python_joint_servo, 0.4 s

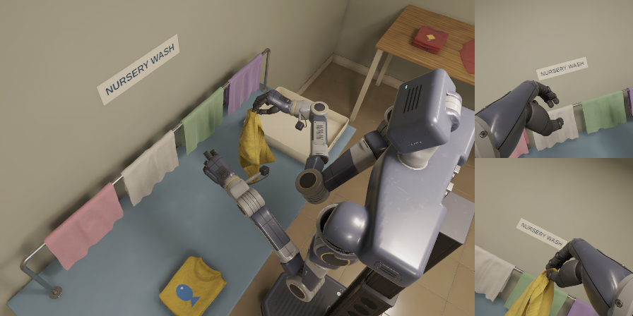R joints -51 57 98 111 29 -77 -74, 573 -185 1293, 71 30 -63, 65 5 76, 0, tips 14 36 125, 23 47 125, 6 49 126, -10 43 56, -22 42 51. L joints 18 8 -26 113 18 -40 10, 553 88 1267, 60 -45 -66, -76 -8 -64, 30, tips 15 -24 124, 24 -69 125, 6 -69 125, -10 -40 66, -21 -39 60. Torso joints 837. Base. Camera 89 646 2218, 34 -51 -79, -81 -59 3
right.servo_j([-0.892, 1.001, 1.703, 1.945, 0.502, -1.344, -1.298])
right.gripper.move(0.000)
right.move_thumb(0.014, 0.036, 0.125)
right.move_index(0.023, 0.047, 0.125)
right.move_middle(0.006, 0.049, 0.126)
right.move_ring(-0.010, 0.043, 0.056)
right.move_little(-0.022, 0.042, 0.051)
left.servo_j([0.320, 0.135, -0.448, 1.980, 0.321, -0.689, 0.179])
left.gripper.move(0.030)
left.move_thumb(0.015, -0.024, 0.124)
left.move_index(0.024, -0.069, 0.125)
left.move_middle(0.006, -0.069, 0.125)
left.move_ring(-0.010, -0.040, 0.066)
left.move_little(-0.021, -0.039, 0.060)
torso.move(0.837)
base.move(0.000, 0.000, 0.000)

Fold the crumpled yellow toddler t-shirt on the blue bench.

right.servo_j([-0.894, 1.002, 1.703, 1.946, 0.502, -1.344, -1.298])
right.move_thumb(0.017, 0.057, 0.117)
right.move_index(0.021, 0.039, 0.121)
right.move_middle(0.005, 0.038, 0.120)
right.move_ring(-0.010, 0.042, 0.056)
right.move_little(-0.021, 0.042, 0.051)
left.servo_j([0.375, 0.112, -0.411, 1.881, 0.595, -0.712, 0.147])
left.move_thumb(0.015, -0.025, 0.124)
left.move_index(0.023, -0.069, 0.125)
left.move_little(-0.021, -0.039, 0.059)
